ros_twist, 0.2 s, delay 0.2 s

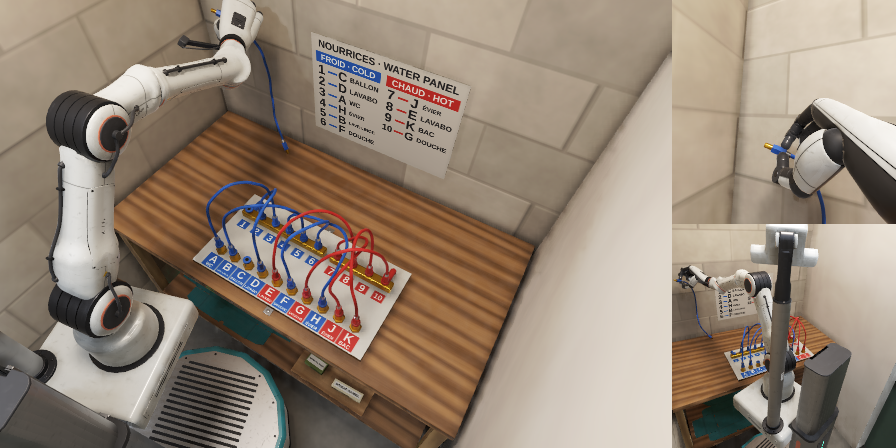R 895 29 481, 69 54 -49, 68 -23 70, 0, tips 25 51 155, 26 80 158, 9 63 90, -15 60 80, -31 60 72. Base. Camera -202 -568 1124, 58 14 -80, 24 -97 0

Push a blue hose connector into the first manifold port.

twist: {linear: {x: 0.001, y: 0.000, z: 0.002}, angular: {x: 0.01, y: -0.01, z: -0.03}}
gripper: {position: 0.000}
thumb: {thumb_x: 0.000, thumb_y: 0.000, thumb_z: 0.000}
index: {index_x: 0.000, index_y: 0.000, index_z: 0.000}
middle: {middle_x: 0.000, middle_y: 0.000, middle_z: 0.000}
ring: {ring_x: 0.000, ring_y: 0.000, ring_z: 0.000}
little: {little_x: 0.000, little_y: 0.000, little_z: 0.000}
cmd_vel: {linear: {x: 0.000, y: 0.000}, angular: {z: 0.00}}
